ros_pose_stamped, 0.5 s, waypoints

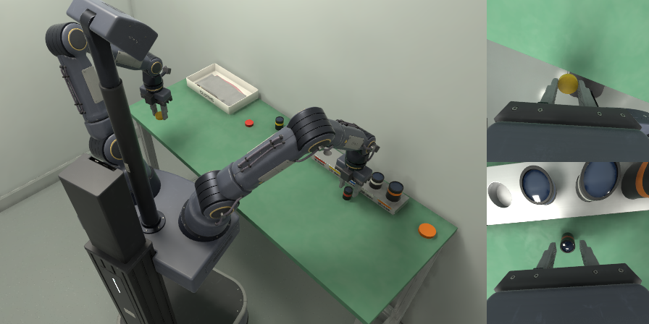R 428 -483 899, 0 0 -100, -30 -95 0, 46. L 350 256 981, 0 1 -100, 0 -100 -1, 38. Base. Camera -549 -680 2002, 59 37 -72, 52 -86 -2
right_pose: {position: {x: 0.4276, y: -0.4834, z: 0.8986}, orientation: {x: -0.988, y: 0.151, z: 0.001, w: 0.000}}
right_gripper: {position: 0.0461}
left_pose: {position: {x: 0.3495, y: 0.2563, z: 0.9814}, orientation: {x: -1.000, y: 0.000, z: -0.001, w: 0.003}}
left_gripper: {position: 0.0381}
base: {forward: 0.0000, left: 0.0000, turn_left: 0.000}

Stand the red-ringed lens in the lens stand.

right_pose: {position: {x: 0.4273, y: -0.4841, z: 0.8858}, orientation: {x: -0.989, y: 0.151, z: 0.000, w: 0.000}}
left_gripper: {position: 0.0284}
base: {forward: 0.0000, left: -0.0002, turn_left: 0.000}
